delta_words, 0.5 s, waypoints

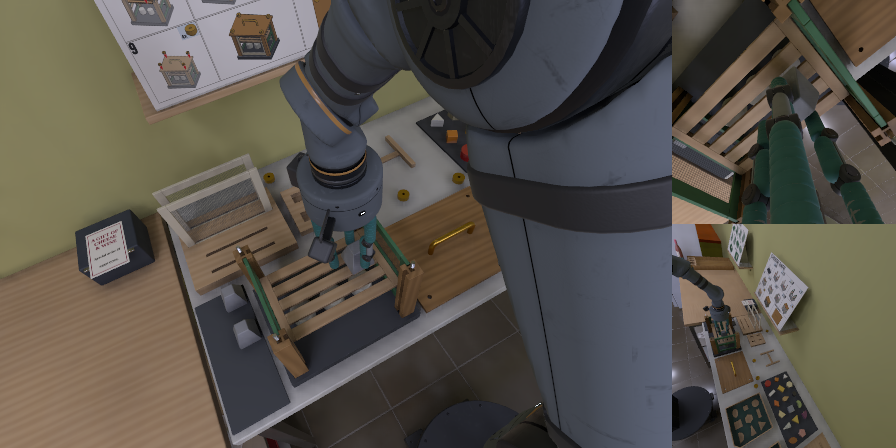R -22 501 283, 1 100 0, 88 0 47, 41. Base. Camera 670, -7 82 56, 100 9 0

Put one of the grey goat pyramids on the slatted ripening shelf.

R right 2 down 19 tipaway 0 close 3 B500500500
